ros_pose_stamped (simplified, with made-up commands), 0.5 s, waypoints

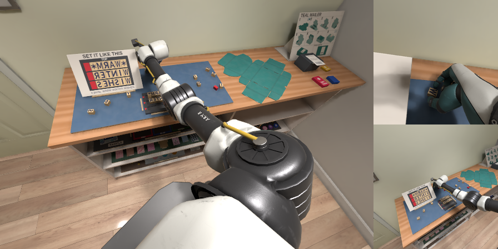R 722 -463 34, 30 27 -91, 67 -74 0, 13, tips 15 27 124, 15 67 126, 6 43 75, -10 40 66, -22 39 59. Base. Head -47 52. Camera 92 -59 567, 33 -45 -83, -73 -68 7
pose: {position: {x: 0.7224, y: -0.4626, z: 0.0339}, orientation: {x: -0.913, y: -0.353, z: -0.193, w: 0.075}}
gripper: {position: 0.0133}
thumb: {thumb_x: 0.0152, thumb_y: 0.0269, thumb_z: 0.1243}
index: {index_x: 0.0153, index_y: 0.0671, index_z: 0.1256}
middle: {middle_x: 0.0063, middle_y: 0.0433, middle_z: 0.0746}
ring: {ring_x: -0.0100, ring_y: 0.0402, ring_z: 0.0657}
little: {little_x: -0.0217, little_y: 0.0392, little_z: 0.0594}
base: {forward: 0.0000, left: 0.0000, turn_left: 0.000}
head: {pan: -0.821, tilt: 0.909}

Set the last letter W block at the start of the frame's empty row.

pose: {position: {x: 0.7225, y: -0.4629, z: 0.0319}, orientation: {x: -0.913, y: -0.353, z: -0.193, w: 0.075}}
gripper: {position: 0.0005}
thumb: {thumb_x: 0.0153, thumb_y: 0.0353, thumb_z: 0.1243}
index: {index_x: 0.0164, index_y: 0.0564, index_z: 0.1257}
middle: {middle_x: 0.0063, middle_y: 0.0433, middle_z: 0.0747}
ring: {ring_x: -0.0093, ring_y: 0.0401, ring_z: 0.0654}
little: {little_x: -0.0215, little_y: 0.0393, little_z: 0.0595}
base: {forward: 0.0000, left: -0.0001, turn_left: 0.000}
